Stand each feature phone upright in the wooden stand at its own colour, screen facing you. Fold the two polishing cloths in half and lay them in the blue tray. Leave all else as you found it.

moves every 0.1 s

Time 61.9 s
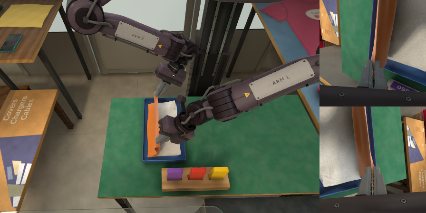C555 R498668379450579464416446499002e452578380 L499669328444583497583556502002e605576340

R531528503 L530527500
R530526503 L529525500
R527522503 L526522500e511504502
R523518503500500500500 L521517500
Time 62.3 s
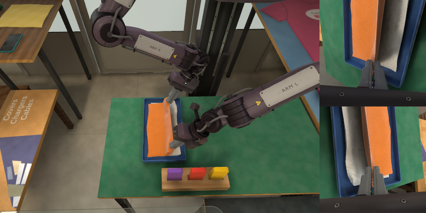C555 R510679379449578464416445499002e464589381 L512680328444583497583556502002e612579342

R516513503 L514511500
R510508503501500500500 L508507500
R505504503 L504503500
hold
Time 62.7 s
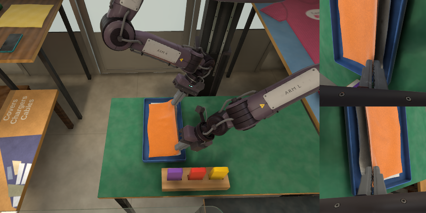C555 R514683379449578464417445499002e469592382 L516684328444583497583556502002e614580343

L500499499
R502501502
R502501502500500500516 L500499499500500500516
hold
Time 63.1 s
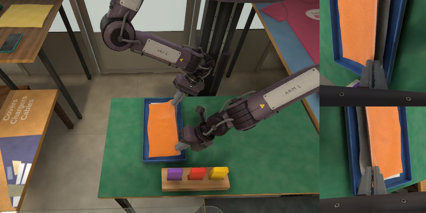C555 R515683379449578464416445499002e469592382 L516684328444583497583556502002e614580342

hold
hold
hold
hold
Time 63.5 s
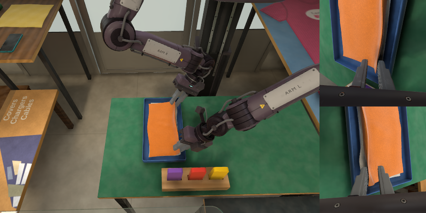C555 R515683379449578464416445499018e469592382 L516684328444583497583556502018e613580342

R501499501 L501499502
R504495502 L504494501
R507488504500500500540 L507487501500500500540
R511475506500500499540 L511474501500501500540
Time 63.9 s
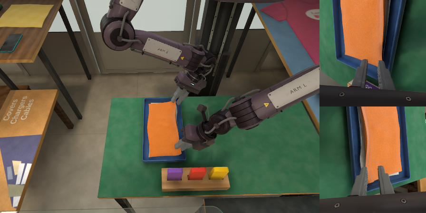C555 R517679380449579464416445499018e469592382 L518680328444583497583556502018e616579341

R513463507500499498540 L514462502500501500540
R510457505501499496540 L511455501500500500536
R505457502501499494528 L505455502
R501467501500499495500 L501466501501501500500
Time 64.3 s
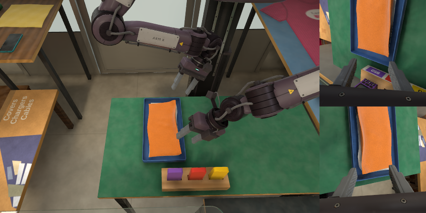C555 R520663382455582465413451497058e462588384 L522663328444583497583556501058e627571336

R500480500499499497500 L500479501
R500491500 L500490501
R500497500500500500500
hold
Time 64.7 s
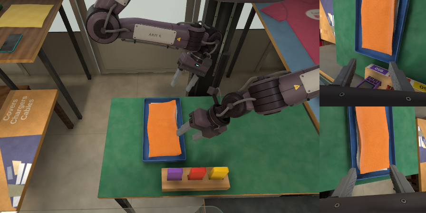C555 R520658381458583464412453496060e460586383 L521658328445583499583555501060e629569335

hold
hold
hold
hold
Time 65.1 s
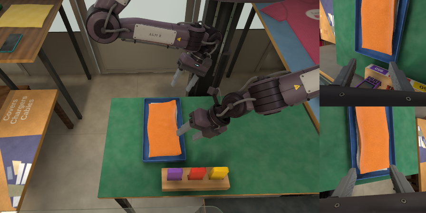C555 R520658381457583464412453496060e460586383 L521658328444583499583556501060e629569335

hold
hold
hold
hold
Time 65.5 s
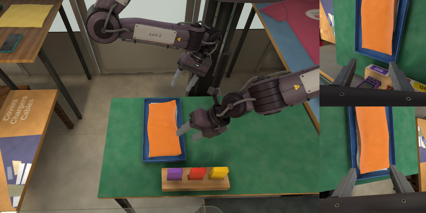C555 R520658381457583464412453496060e460586383 L521658328444583499583556501060e629569335

done
